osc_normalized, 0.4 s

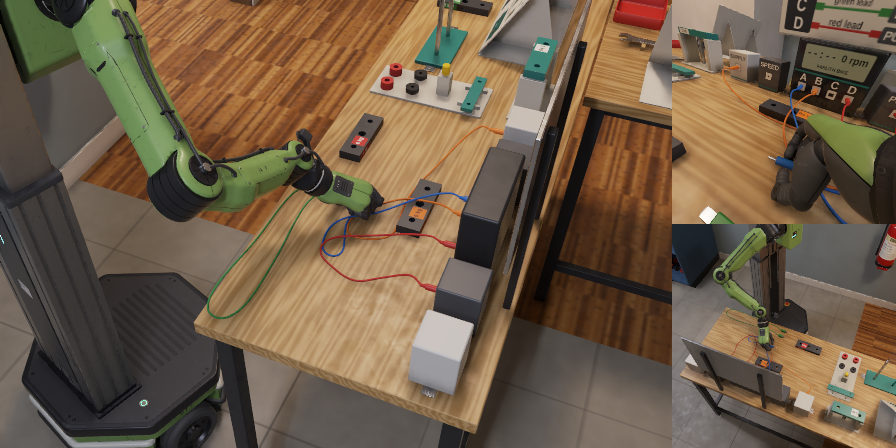R 378 -475 -3, 37 14 -92, 47 -88 6, 8, tips 18 30 106, 18 64 108, 7 44 74, -10 40 66. Base. Camera -452 -1189 1042, 52 48 -71, 68 -73 0

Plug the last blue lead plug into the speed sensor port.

[-0.002, 0.001, -0.005, 0.002, 0.003, 0.001, 0.90, 0.000, 0.027, -0.001, 0.000, -0.029, 0.000, 0.000, 0.000, 0.000, 0.000, 0.000, 0.000, 0.000, 0.000, 0.000]
